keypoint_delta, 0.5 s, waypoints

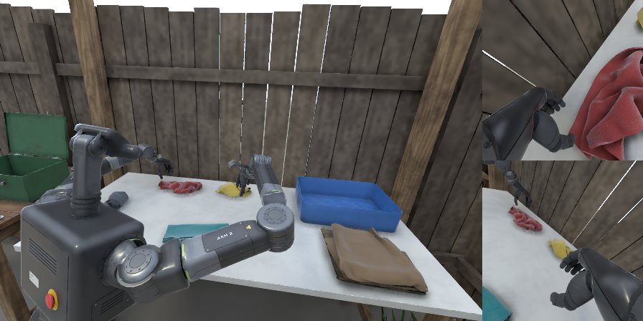R 13 472 896, -20 97 11, -16 -14 98, 52, tips 15 14 125, 21 81 125, 4 80 125, -12 81 121, -28 82 110. L -447 585 1267, 4 100 6, -53 7 -84, 57, tips 15 -11 124, 21 -83 126, 4 -82 125, -12 -82 121, -28 -84 110. Base. Camera 641, 1 35 94, 100 -4 0

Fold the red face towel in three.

R500500500500500500500500500t500500500i500500501m500500500r500501500l500500500 L509503517500495485481506486t500500500i500501499m500500501r500500500l500500500 B500500500
